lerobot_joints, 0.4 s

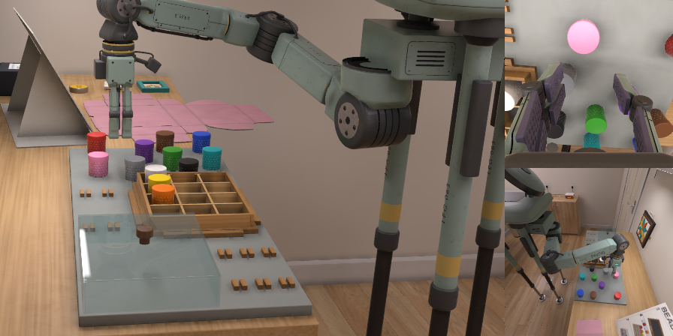R joints 76 104 -78 95 -74 100 -162, 684 -227 119, 0 1 -100, 7 -100 -1, 56. Torso joints 577. Base. Camera 816 1448 576, -23 -92 -30, -97 22 6
{"j1.pos": 75.7, "j2.pos": 104.2, "j3.pos": -78.0, "j4.pos": 94.6, "j5.pos": -74.2, "j6.pos": 100.5, "j7.pos": -162.5, "grip.pos": 47, "t1.pos": 576.8, "forward.pos": 0.0, "left.pos": 0.0, "turn_left.pos": 0.0}

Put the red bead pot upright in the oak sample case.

{"j1.pos": 73.6, "j2.pos": 103.7, "j3.pos": -82.3, "j4.pos": 75.0, "j5.pos": -78.5, "j6.pos": 100.7, "j7.pos": -165.7, "grip.pos": 47, "t1.pos": 577.4, "forward.pos": -0.1, "left.pos": 0.0, "turn_left.pos": 0.0}
